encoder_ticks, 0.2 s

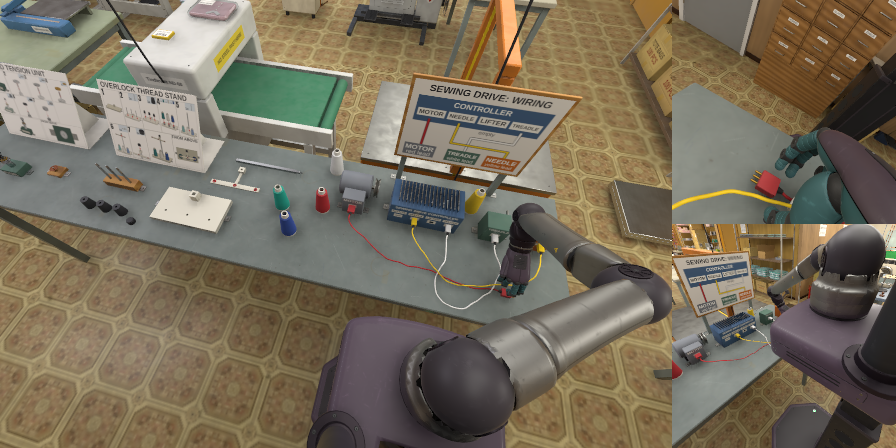R joints 54 96 52 62 100 -92 11, 435 -303 57, -1 -17 -99, -100 3 0, 40, tips 15 19 124, 24 74 126, 6 74 125, -10 40 66, -21 39 60. Torso joints 883. Base. Camera 8 167 952, 49 12 -86, 23 -97 0
2662,3137,2645,2753,3191,997,2176,40,15,19,124,24,74,126,6,74,125,-10,40,66,-21,39,60,883,0,0,2048

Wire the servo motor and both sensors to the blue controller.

2670,3143,2649,2723,3188,991,2168,40,15,19,124,24,75,126,6,74,125,-10,40,66,-21,39,60,882,0,0,2048
